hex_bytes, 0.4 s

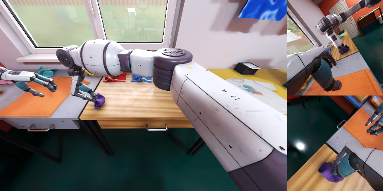R -310 409 427, 51 86 8, -85 52 -14, 0, tips 21 44 155, 30 64 155, 6 65 154. L -585 369 443, 32 94 9, -91 34 -26, 60, tips 21 -18 153, 29 -98 155, 5 -98 155. Base. Head 0 42. Camera 1221, 0 67 74, 100 0 0

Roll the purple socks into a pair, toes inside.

8108598417577D07ADFFF8008008008008008008008008008008008008008008007DC800800800800800800800800800800800800800800
